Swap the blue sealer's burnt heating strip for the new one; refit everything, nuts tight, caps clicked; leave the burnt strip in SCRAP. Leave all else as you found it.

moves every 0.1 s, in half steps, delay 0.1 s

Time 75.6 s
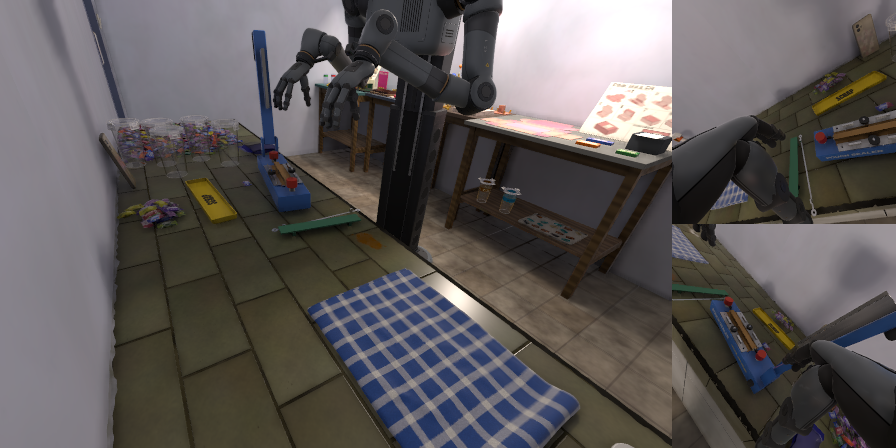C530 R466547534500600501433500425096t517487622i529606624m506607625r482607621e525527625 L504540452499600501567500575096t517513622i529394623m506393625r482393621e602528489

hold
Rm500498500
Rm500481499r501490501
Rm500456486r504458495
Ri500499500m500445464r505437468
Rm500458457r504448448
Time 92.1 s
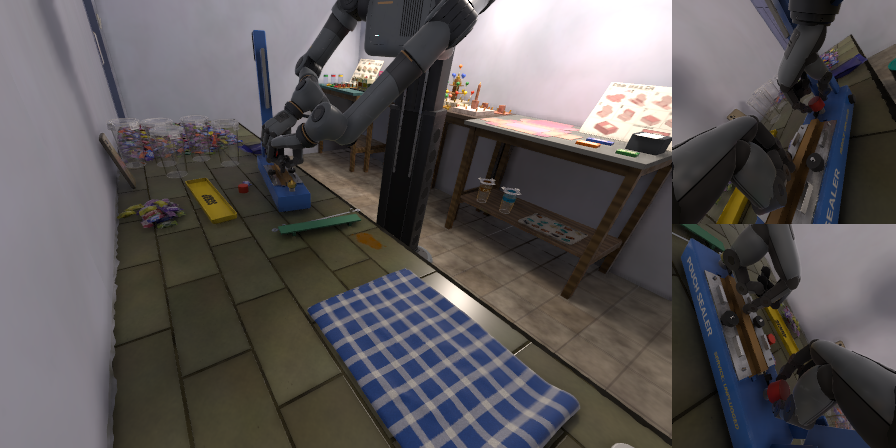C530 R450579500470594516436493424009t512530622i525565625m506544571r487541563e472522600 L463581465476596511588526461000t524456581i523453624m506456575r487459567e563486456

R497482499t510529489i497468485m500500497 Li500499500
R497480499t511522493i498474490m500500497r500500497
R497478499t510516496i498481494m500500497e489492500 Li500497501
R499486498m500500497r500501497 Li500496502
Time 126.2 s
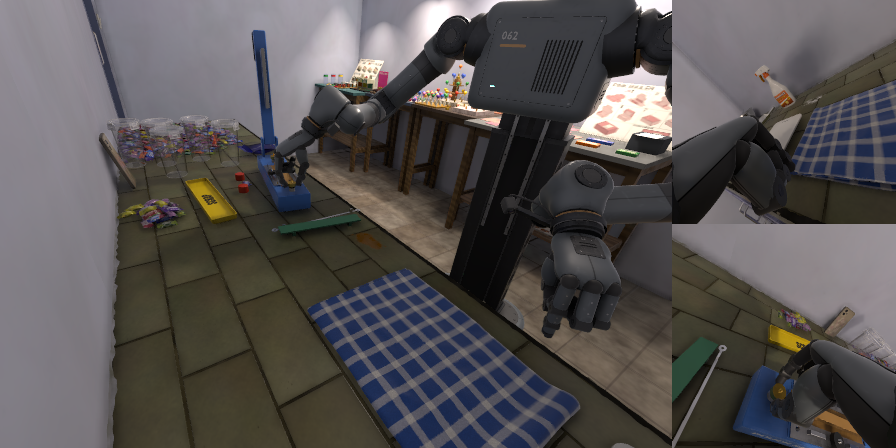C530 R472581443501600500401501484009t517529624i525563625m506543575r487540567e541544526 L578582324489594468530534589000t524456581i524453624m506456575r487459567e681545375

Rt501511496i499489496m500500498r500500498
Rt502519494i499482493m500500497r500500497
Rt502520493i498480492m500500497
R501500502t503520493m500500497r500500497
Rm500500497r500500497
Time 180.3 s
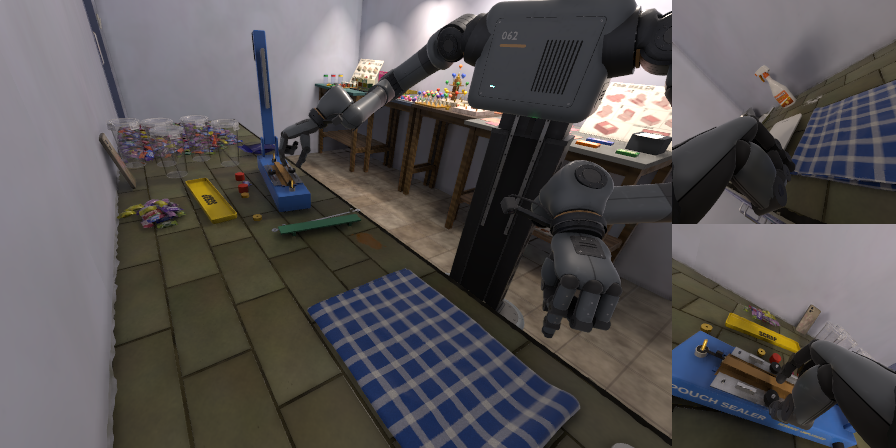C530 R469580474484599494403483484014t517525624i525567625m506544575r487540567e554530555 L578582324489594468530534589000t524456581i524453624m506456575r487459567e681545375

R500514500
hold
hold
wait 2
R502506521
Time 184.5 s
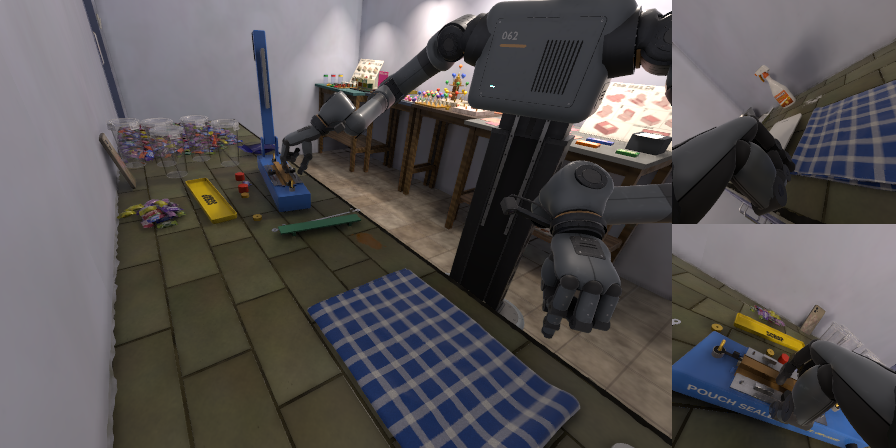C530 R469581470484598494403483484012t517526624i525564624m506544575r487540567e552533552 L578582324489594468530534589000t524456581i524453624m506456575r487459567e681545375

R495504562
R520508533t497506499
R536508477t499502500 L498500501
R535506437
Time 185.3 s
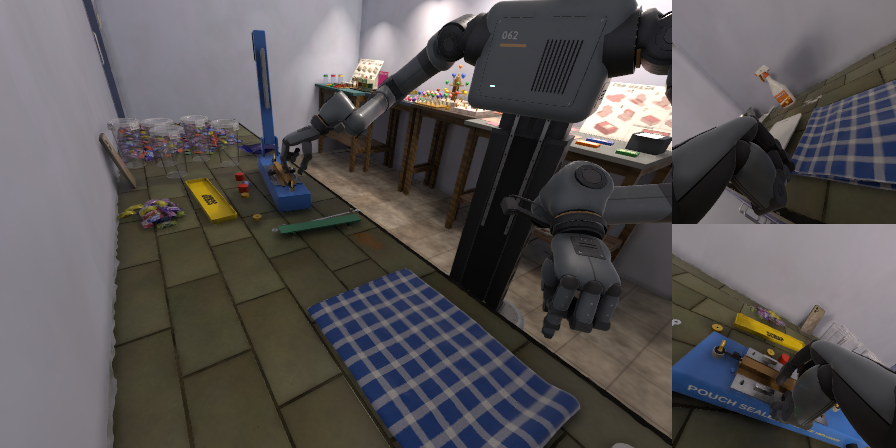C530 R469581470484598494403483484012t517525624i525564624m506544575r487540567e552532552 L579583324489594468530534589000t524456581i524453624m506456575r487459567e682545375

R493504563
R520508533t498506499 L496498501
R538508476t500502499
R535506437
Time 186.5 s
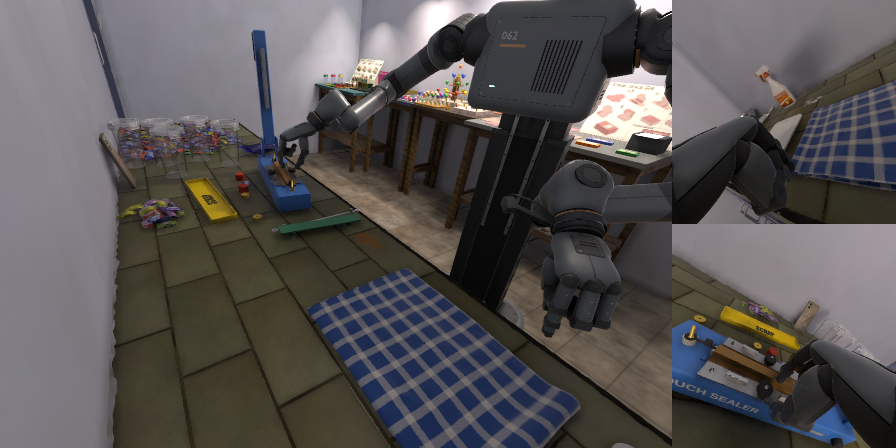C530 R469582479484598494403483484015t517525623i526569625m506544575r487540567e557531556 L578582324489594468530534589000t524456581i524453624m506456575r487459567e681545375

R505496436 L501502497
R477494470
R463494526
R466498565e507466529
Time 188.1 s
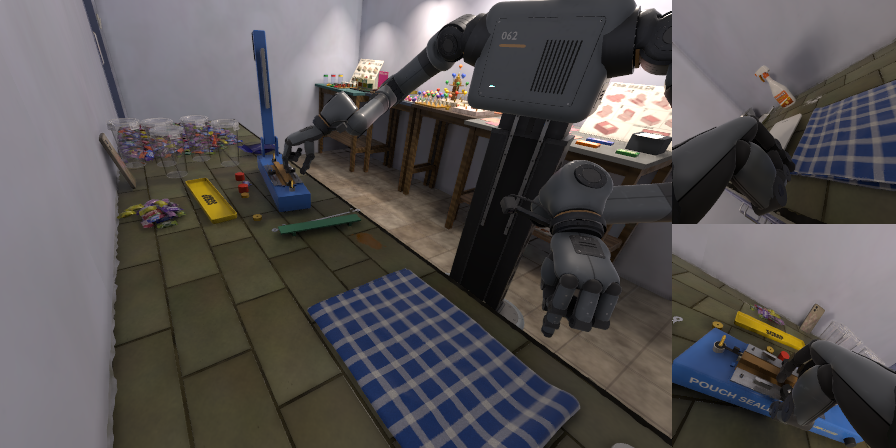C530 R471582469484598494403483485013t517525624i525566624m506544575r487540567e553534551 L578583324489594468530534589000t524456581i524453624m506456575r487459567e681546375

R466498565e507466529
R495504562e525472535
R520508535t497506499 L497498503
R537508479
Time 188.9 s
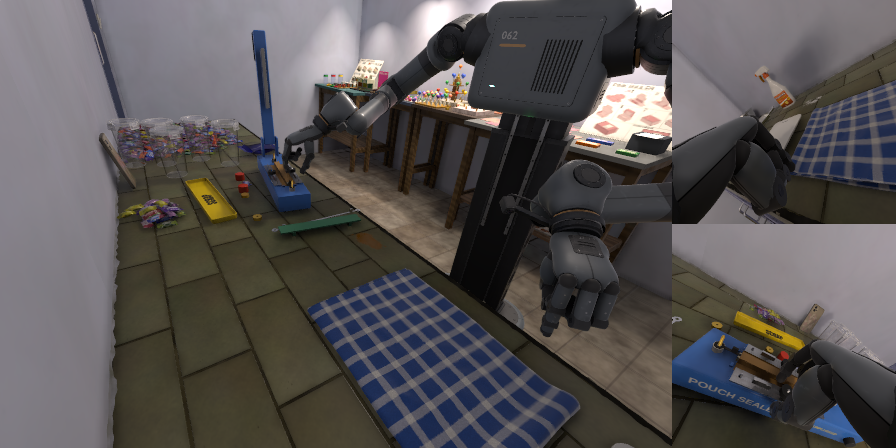C530 R471582470484598494403483485013t516525624i525566624m506544575r487540567e553534551 L578583324489594468530534589000t524456581i524453624m506456575r487459567e682545375

R466498565
R495504562
R520508535 L496498501
R537506479
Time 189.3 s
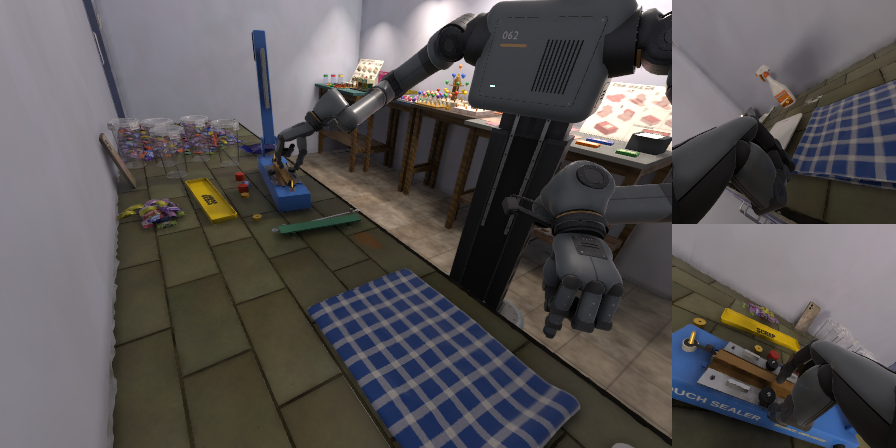C530 R467581479484599494403483484015t517524624i525568625m506544575r487540567e556530557 L579582324489594468530534589000t524456581i524453624m506456575r487459567e681545375

R535504437
R505496436 L501502497
R477494468
R463494526e486480508
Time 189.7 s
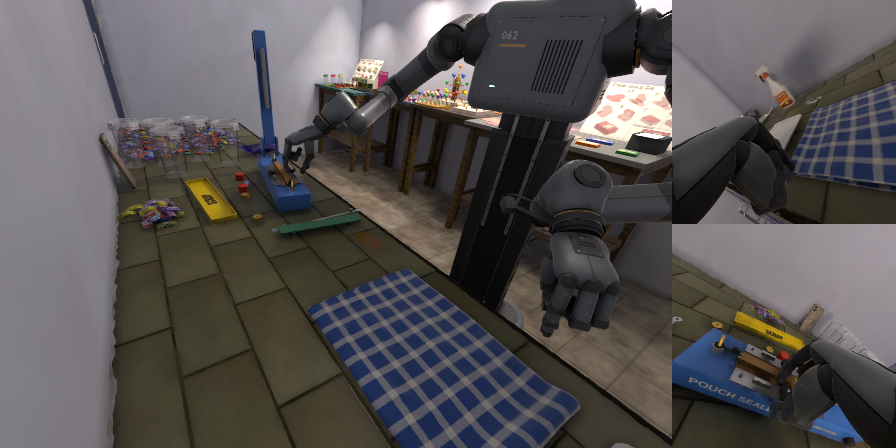C530 R471582470484598494403483485015t517525624i525568625m506544575r487540567e554534552 L578582324489594468531534589000t524456581i524453624m506456575r487459567e681545375

R466498565
R495504562 L501498502
R520508535 L499498503
R537506479
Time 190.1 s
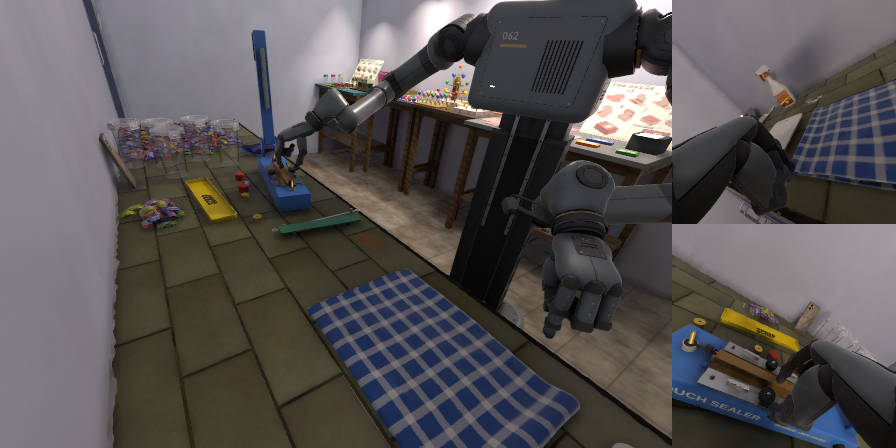C530 R467581479484599494403483484015t517524624i525568625m506544575r487540567e556530557 L578582324489594468530534589000t524456581i524453624m506456575r487459567e681546375

R533502437
R505494436 L501502497
R478496468
R463496526e487480505
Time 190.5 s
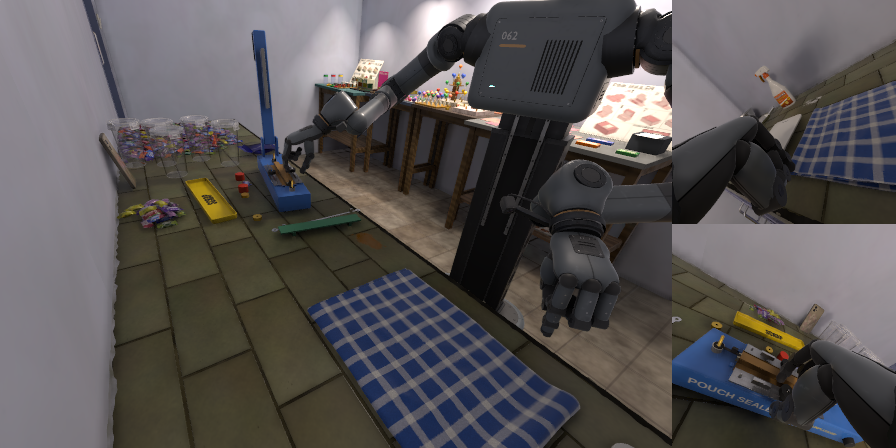C530 R471581469484598494403483485014t517525624i525567625m506544575r487540567e553534551 L578582324489594468531534589000t524456581i524453624m506456575r487459567e681546375

R467498567
R495502562
R522506532 L499500503
R538506476
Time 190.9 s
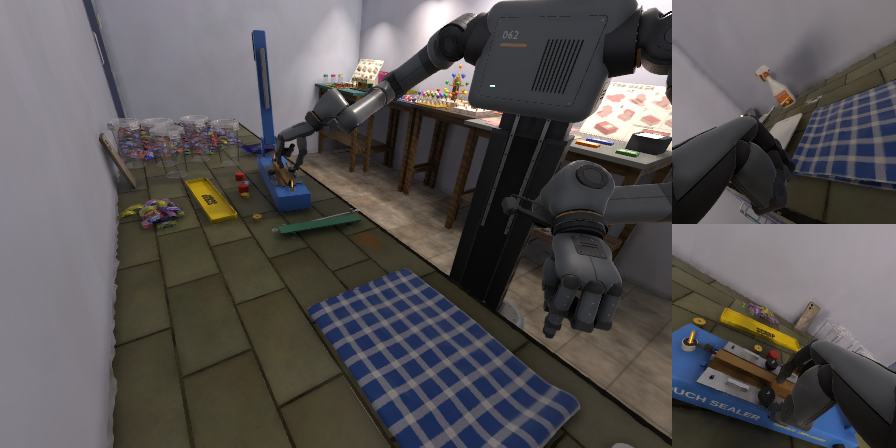C530 R467581479484599494403483484015t517524624i525568625m506544575r487540567e557530557 L578582324489594468530534589000t524456581i524453624m506456575r487459567e681545376

R532502435
R505496436 L501500497
R477496470
R463496526e486480508
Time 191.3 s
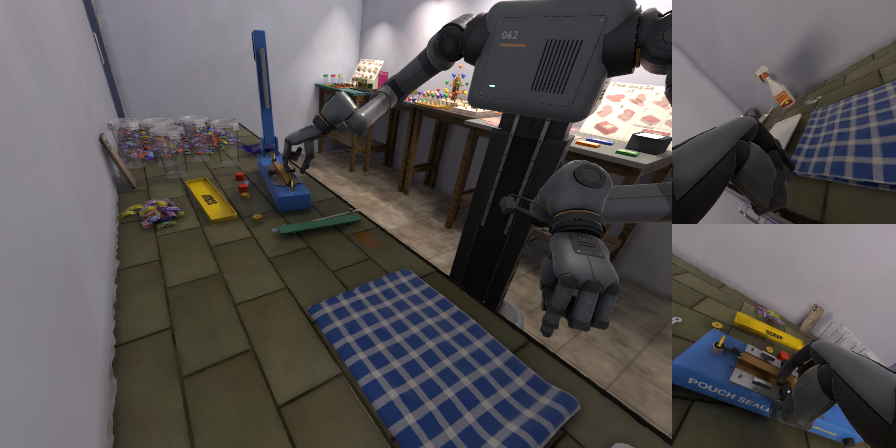C530 R471582470484598494403483485015t517525624i525568625m506544575r487540567e554534552 L578582324489594468531534589000t524456581i524453624m506456575r487459567e681545375

R466498565
R495502562
R522506532
R536506477 L498500501
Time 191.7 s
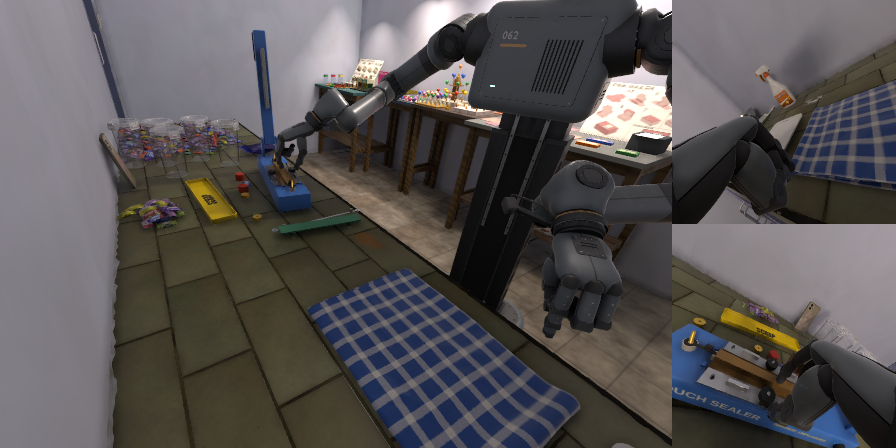C530 R467581479484599494403483484015t517524624i525568625m506544575r487540567e557530557 L578582324489594468530534589000t524456581i524453624m506456575r487459567e681545375

R532502435 L499502498
R505496436 L501502497
R481494462
R478494489
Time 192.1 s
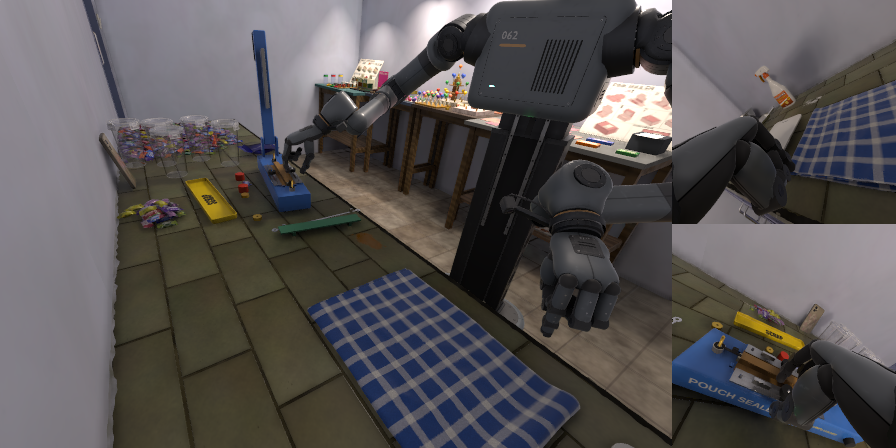C530 R471582469484598494403483485013t517525624i525566624m506544575r487540567e553535551 L578582323489594468530534589000t524456581i524453624m506456575r487459567e681545375

R488498498
hold
hold
R487500537e507478523
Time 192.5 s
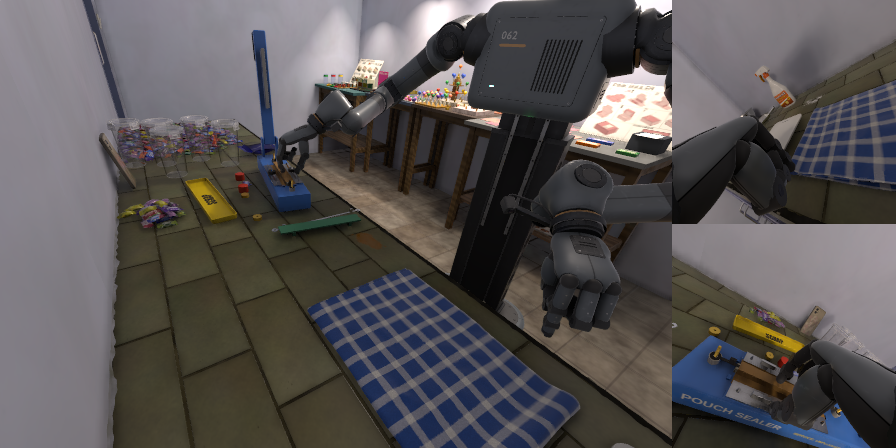C530 R468581469484599494403483484014t517525624i525567625m506544575r487540567e552535550 L578582324489594468530534589000t524456581i524453624m506456575r487459567e681545375

R477502572
R494504567 L499498503
R518508534500500500500t497506499 L497498503
R533506476
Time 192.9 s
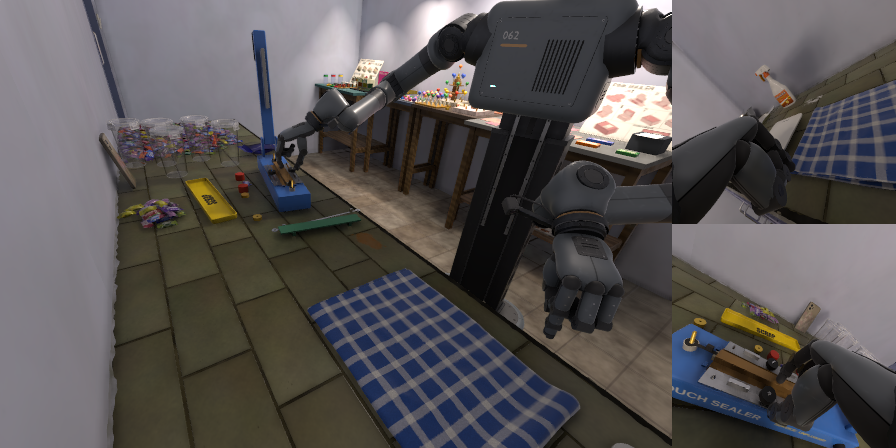C530 R466581478484599494403483484016t517523624i525567625m506544575r487540567e555530556 L579582324489594468530534589000t524456581i524453624m506456575r487459567e681545376

R532502435
R507494437 L503502497
R482494471t501500500
R465496527
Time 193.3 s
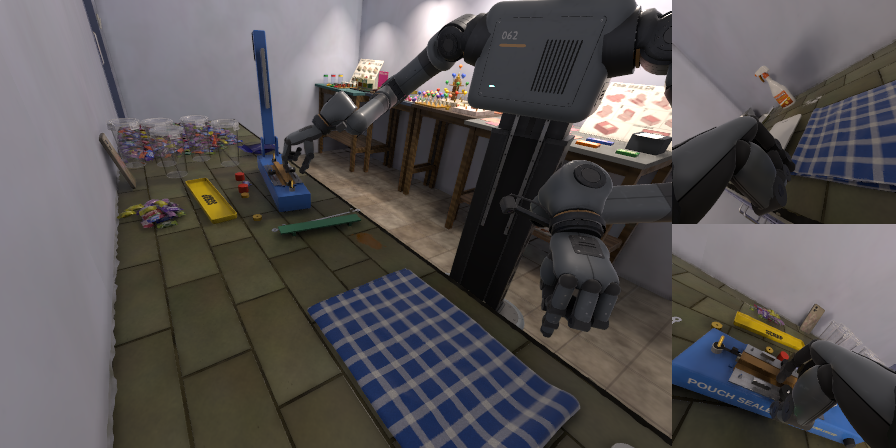C530 R471581469484599494403483484014t516525624i525567625m506544575r487540567e553534551 L578583323489594468530534589000t524456581i524453624m506456575r487459567e681545375

R467498563e507470529
R494500539 Le500494496
R514500499t497506499 L498498501
R519502482
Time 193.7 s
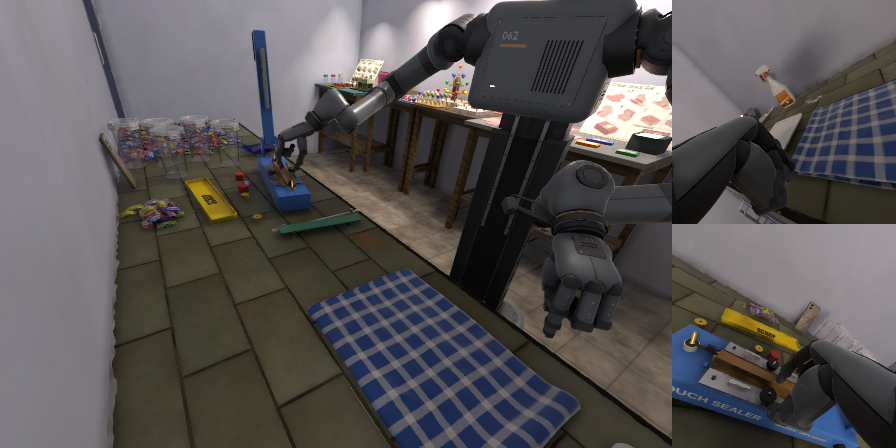C530 R467581476484599494403483484015t518524624i525567625m506544575r487540567e554531554 L578582324489594468530534589000t524456581i524453624m506456575r487459567e681545375

Rt499500500
R503498497 L502500499
hold
R500500500 L501500502
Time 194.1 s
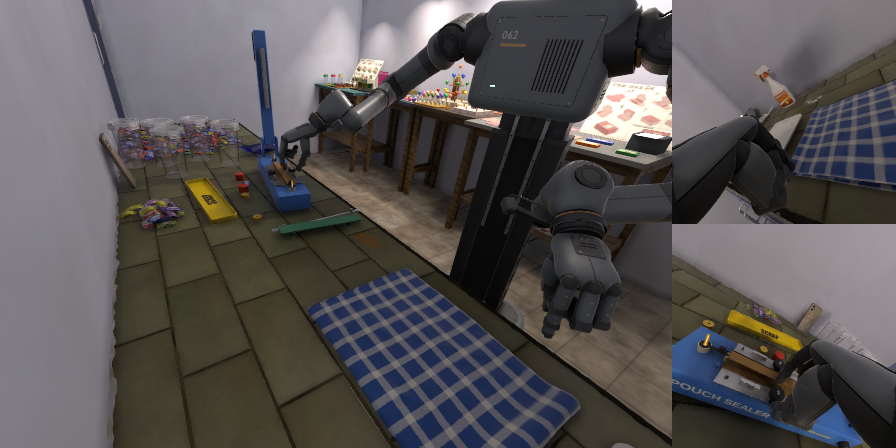C530 R469581474484599494403483484014t516525624i525567625m506544575r487540567e555532554 L578582324489594468530534589000t524456581i524453624m506456575r487459567e681545375

hold
hold
hold
R501504523
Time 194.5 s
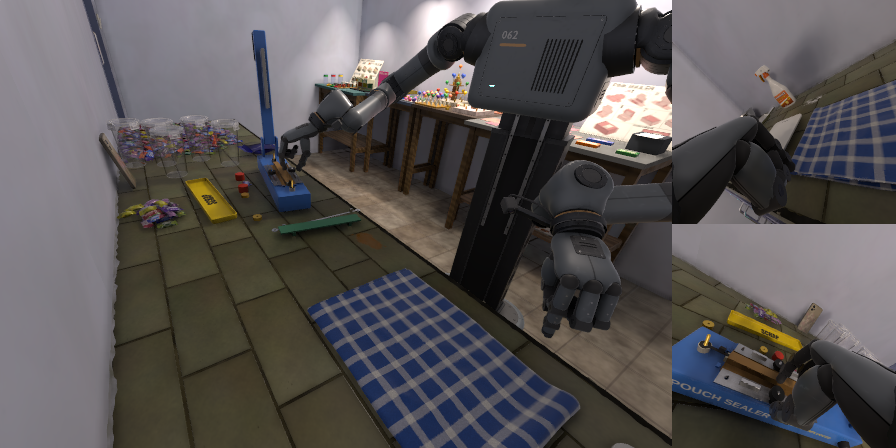C530 R469581474484599494403483484014t516525624i525567625m506544575r487540567e555532554 L578582324489594468530534589000t524456581i524453624m506456575r487459567e682545375

R503508535
R516506496
R523500445
R503496438500498500500
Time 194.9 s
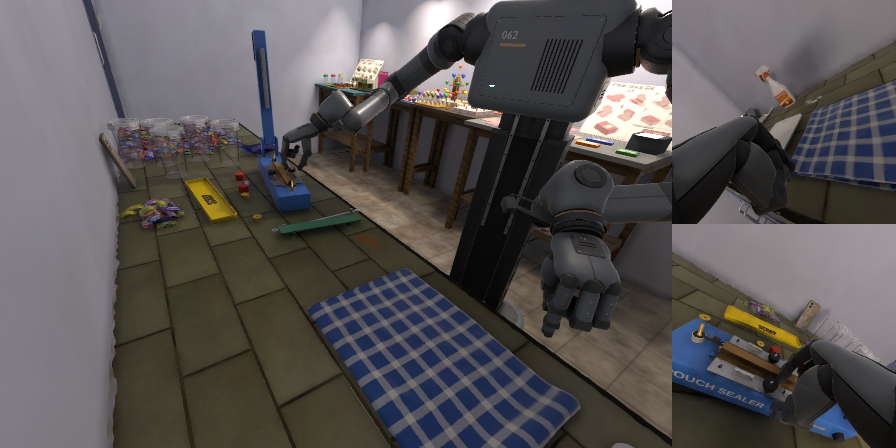C530 R471582476484599494403483485016t516525624i526571625m506544575r487540567e556533554 L578582324489594468531534589000t524456581i524453624m506456575r487459567e681545375

R477494468
R463494526e488482507
R467498567e508468531
R495504564
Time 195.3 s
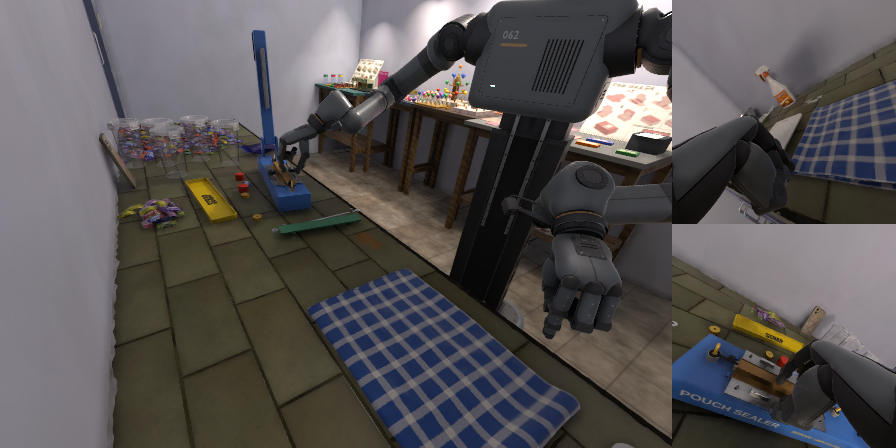C530 R467581471484599494403483483015t518524624i525567625m506544575r487540567e553533552 L579583323489594468530534589000t524456581i524453624m506456575r487459567e682545375

R520508533t498507499 L497498503
R536506477t500503499
R535504437t500501500
R505494436 L503502497
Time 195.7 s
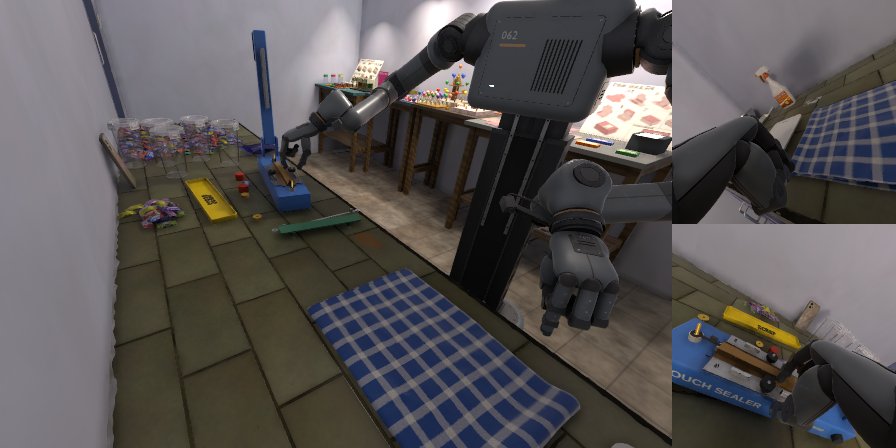C530 R471582476484598494403483484015t517526623i526571625m506544575r487540567e556533554 L578582324489594468531534589000t524456581i524453624m506456575r487459567e681545375

R477494468
R463496526e487482505
R466500565e507470529
R495502562e526478533
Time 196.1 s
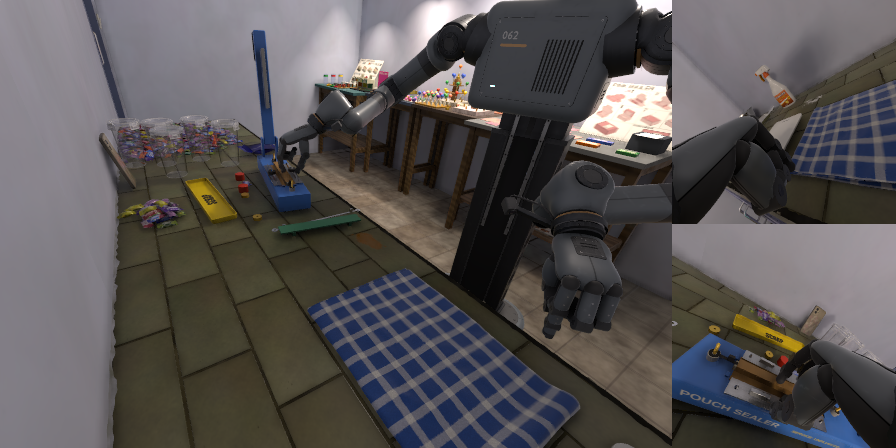C530 R467581473485599493403484483019t520520624i525567625m506544575r487540567e553531554 L579583323489594468530534589000t524456581i524453624m506456575r487459567e682545375

R520506535t497507499e531492524 L496498501
R537506479e513510499
R533504437t500501500
R505494436 L501502497
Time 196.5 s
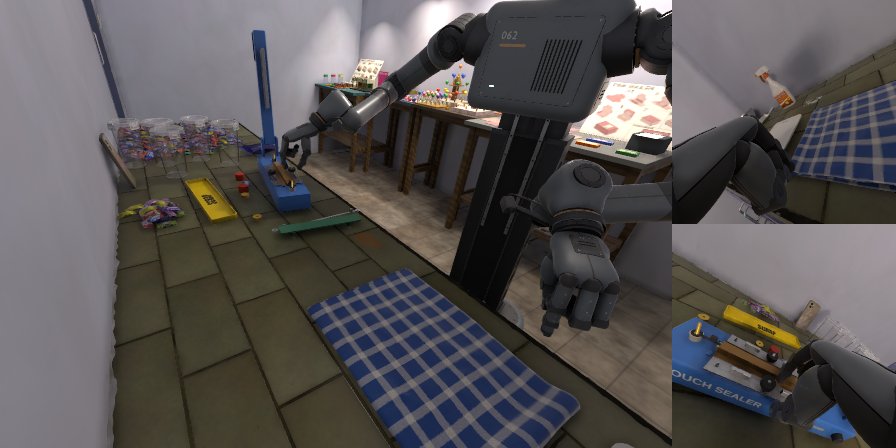C530 R471582476484599494403483484016t516525624i526571625m506544575r487540567e556533554 L578582324489594468531534589000t524456581i524453624m506456575r487459567e681545375

R477492468
R463496526
R466500565 L501498502
R495504564
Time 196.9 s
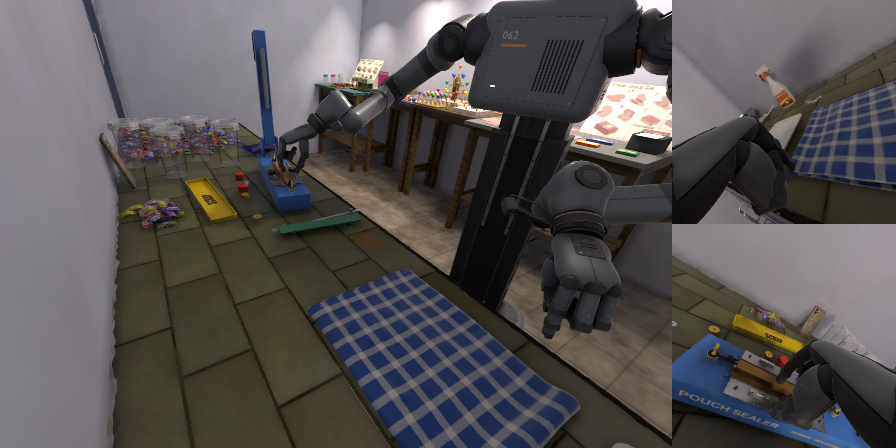C530 R467581473485599493403484483019t520521625i525567625m506544575r487540567e554532554 L578583323489594468530534589000t524456581i524453624m506456575r487459567e682545375

R520506535e529488525 L497498503
R536506477e511508500
R534504435e488526475
R505494436e471522466 L503502497
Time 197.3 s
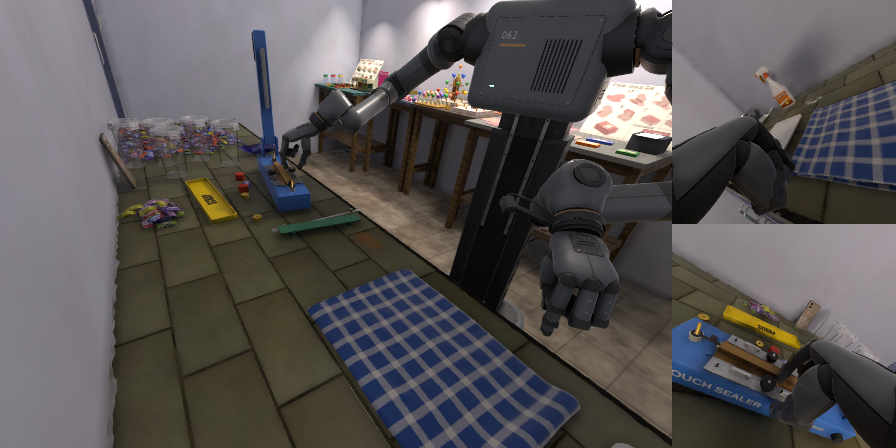C530 R470582478484599494403483484015t517525624i525568625m506544575r487540567e557531556 L578582324489594468531534589000t524456581i524453624m506456575r487459567e681545375

R477492468
R463496526
R467500567
R495502564
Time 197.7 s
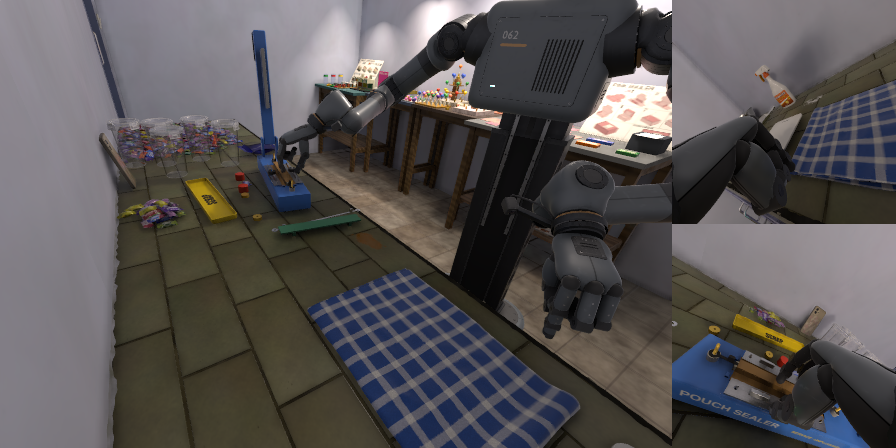C530 R467581473485599493403484483018t520521625i525567625m506544575r487540567e554532554 L578582323489594468530534589000t524456581i524453624m506456575r487459567e682545375

R518506540 L497500503
R521506515
hold
R501500497 L503500497
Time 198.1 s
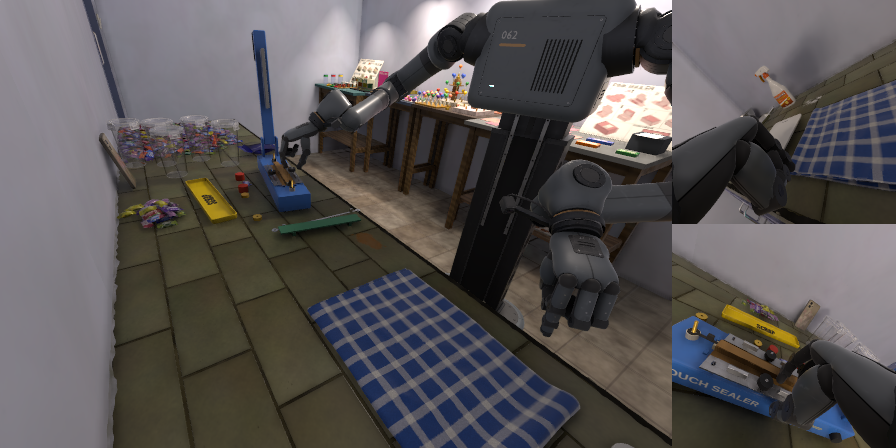C530 R469582481484599493403483484014t517525624i525568625m506544575r487540567e559531557 L578582324489594468531534589000t524456581i524453624m506456575r487459567e681545375

hold
R501500493
R515500462e488512486
R525498432e478522472 L500500500
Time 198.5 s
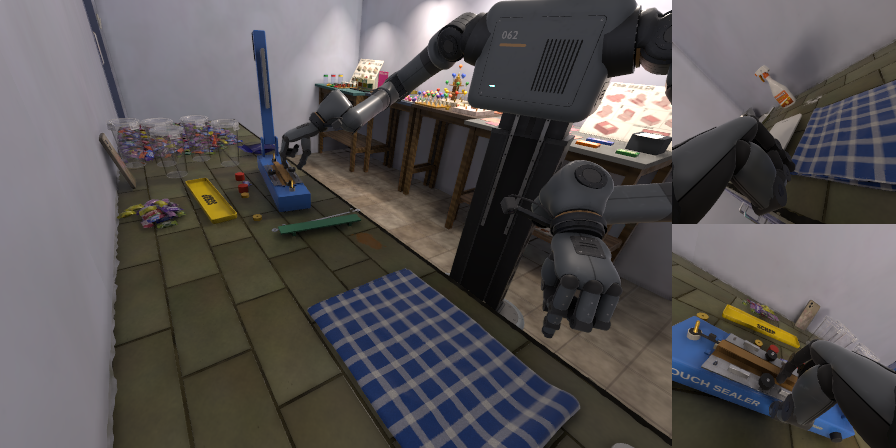C530 R469582479484599494403483484014t517525624i525568625m506544575r487540567e557532556 L578582324489594468531534589000t524456581i524453624m506456575r487459567e681545375

R504494440e470518469
R479494474
R465496527
R467500567
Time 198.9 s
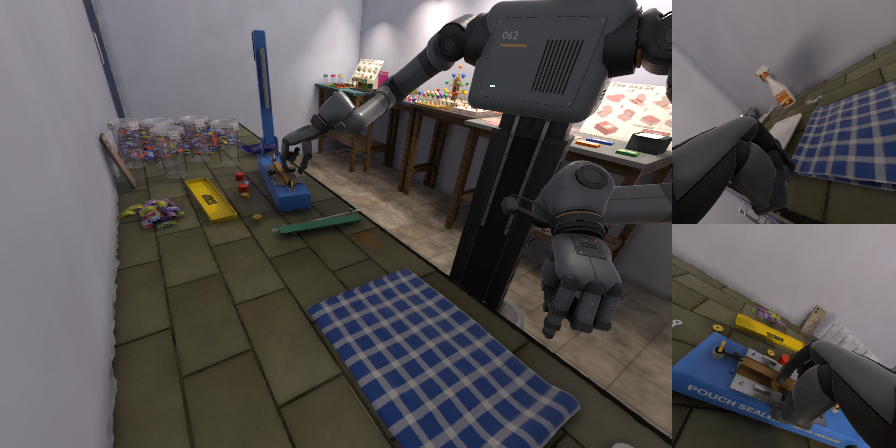C530 R469581470484599494403483483014t517525624i525567625m506544575r487540567e553533552 L578583323489594468530534589000t524456581i524453624m506456575r487459567e682545375

R493504563 L499498503
R519506527
R534506471
R533504437e488524475 L501502497
